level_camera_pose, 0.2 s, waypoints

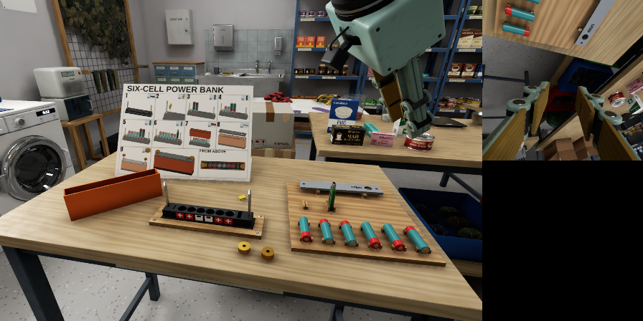R 301 106 452, 59 72 36, -18 -32 93, 44. Base. Camera 363, 0 40 92, 100 -1 0
R575527363559572536482468593044 B500500500

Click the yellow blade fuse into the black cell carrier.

R566530367553578532496465594031
